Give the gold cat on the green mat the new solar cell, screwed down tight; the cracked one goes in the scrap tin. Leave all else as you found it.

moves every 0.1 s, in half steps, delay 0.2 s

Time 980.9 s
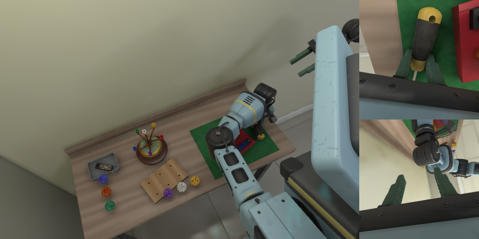C558 R602673405423562483521500402056e708663379 L577748385503599487401501485028e525687335

L500500500
hold
hold
hold
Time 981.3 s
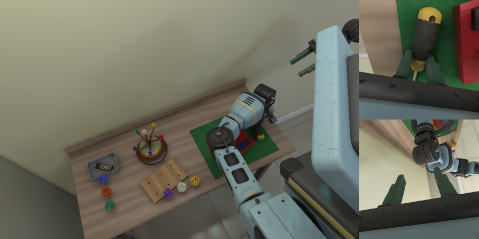C558 R602673405423562483521500402056e708663379 L577749385503599487401501485028e525688335

hold
hold
L500500500500500500515
hold
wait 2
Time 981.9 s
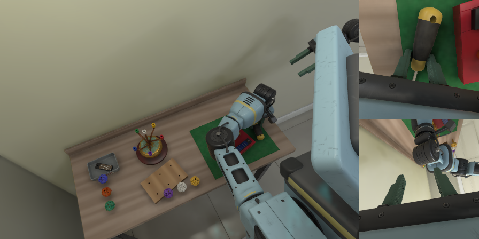C558 R602673405423562483521500402056e708663379 L577749385503599487401501485039e525688335

L500498500
L500480500
L501456498
L496436488
L491424473
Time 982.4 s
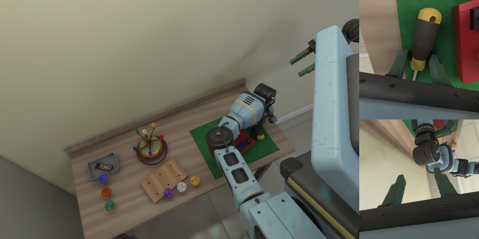C558 R602673405423562483521500402056e708663379 L577747385503599487401501485043e525687336

L484426458
L479436447
L481452454
L485466466e469482490
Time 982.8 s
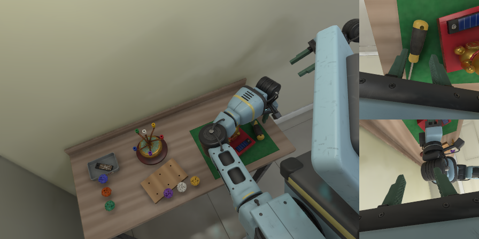C558 R602673405423562483521500402056e708663379 L575732380503599487401501485043e518681335

L494484483e482484495
L498494495
L500500500
hold
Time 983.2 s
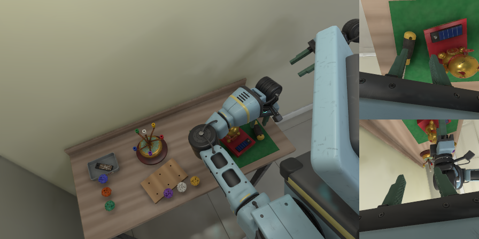C558 R602673405423562483521500402056e708663379 L572724372502599487401501485043e511677333

hold
hold
hold
hold
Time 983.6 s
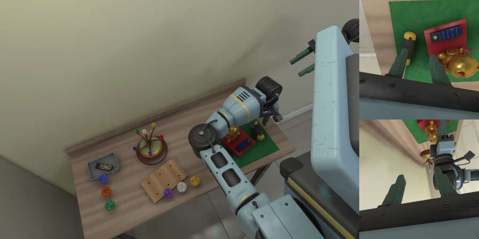C558 R602673405423562483521500402056e708663379 L572724372502599487401500485043e511677333

hold
hold
hold
hold
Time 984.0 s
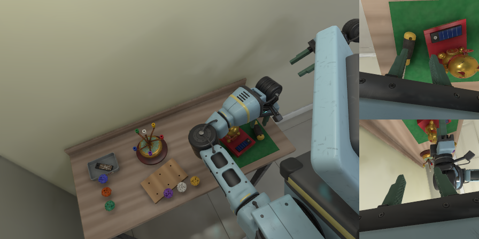C558 R602673405423562483521500402056e708663379 L572724372502599487401500485043e511677333

done
